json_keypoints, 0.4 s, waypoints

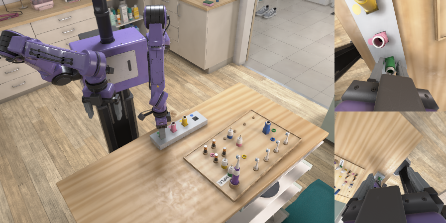R 474 -159 367, 0 0 -100, -57 -82 0, 94. L 376 96 59, 1 1 -100, 94 -34 1, 38. Base. Camera 1244 -270 1004, -69 32 -65, 46 89 -5
{"right": {"points": [474.8, -158.5, 486.7, 506.7, -111.8, 366.5, 442.0, -205.7, 366.9]}, "left": {"points": [374.6, 94.6, 179.3, 403.0, 85.8, 59.5, 348.4, 105.6, 59.2]}, "base": [0.0, 0.0, 0.000]}

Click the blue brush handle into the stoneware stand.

{"right": {"points": [475.4, -158.6, 486.3, 507.3, -111.9, 366.1, 442.6, -205.8, 366.5]}, "left": {"points": [377.2, 97.3, 215.9, 405.3, 88.5, 96.0, 350.8, 108.4, 95.8]}}
